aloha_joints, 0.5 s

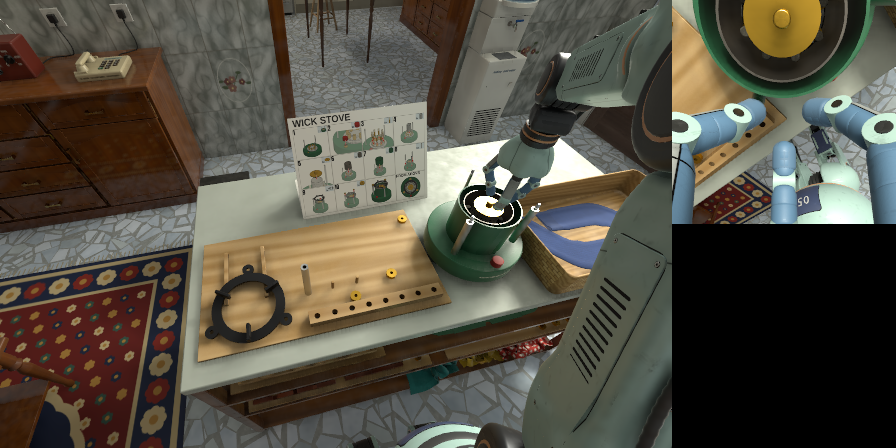R joints 31 18 95 5 59 127, 425 -254 1075, 3 -1 -100, -94 -33 -2, 30, tips 0 -23 146, 20 12 147, -20 12 147. Torso joints 287. Base. Head -12 50. Camera 47 194 1534, 63 -13 -77, -21 -98 0
[0.546, 0.307, 1.666, 0.081, 1.031, 2.219, 0.21, 0.000, -0.023, 0.146, 0.020, 0.012, 0.147, -0.020, 0.012, 0.147, 0.287, 0.000, 0.000, 0.000, -0.211, 0.872]

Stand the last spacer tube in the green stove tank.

[0.312, 0.187, 1.865, 0.074, 0.942, 2.082, 0.21, 0.000, -0.023, 0.147, 0.020, 0.012, 0.147, -0.020, 0.012, 0.147, 0.287, 0.000, 0.000, 0.000, -0.212, 0.871]
